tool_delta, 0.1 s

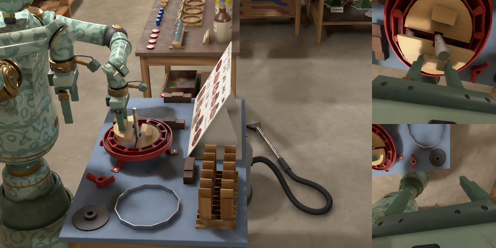R -346 734 1269, 0 100 0, 4 0 -100, 110. L -265 992 1591, 1 100 0, -8 0 -100, 46. Base. Camera 1915, -2 53 85, 100 4 0

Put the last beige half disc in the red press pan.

R500499500 L503499502500500500490
